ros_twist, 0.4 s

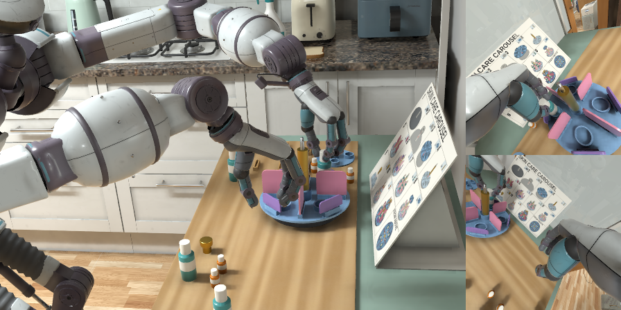R 802 -293 213, -1 0 -100, 95 30 -1, 38, tips 21 29 153, 34 87 155, 9 87 155. L 894 54 144, 2 -2 -100, -86 51 -2, 13, tips 22 -40 153, 34 -72 155, 8 -74 154. Base. Camera 963 -1377 821, -18 89 -42, 98 16 -8

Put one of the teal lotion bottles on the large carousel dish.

right_twist: {linear: {x: 0.000, y: 0.000, z: 0.000}, angular: {x: 0.00, y: 0.00, z: 0.00}}
right_gripper: {position: 0.038}
right_thumb: {thumb_x: 0.000, thumb_y: 0.000, thumb_z: 0.000}
right_index: {index_x: 0.000, index_y: 0.000, index_z: 0.000}
right_middle: {middle_x: 0.000, middle_y: 0.000, middle_z: 0.000}
left_twist: {linear: {x: 0.000, y: 0.000, z: -0.020}, angular: {x: 0.00, y: -0.02, z: 0.00}}
left_gripper: {position: 0.001}
left_thumb: {thumb_x: 0.000, thumb_y: 0.000, thumb_z: 0.000}
left_index: {index_x: 0.000, index_y: 0.000, index_z: 0.000}
left_middle: {middle_x: 0.000, middle_y: 0.000, middle_z: 0.000}
cmd_vel: {linear: {x: 0.000, y: 0.000}, angular: {z: 0.000}}
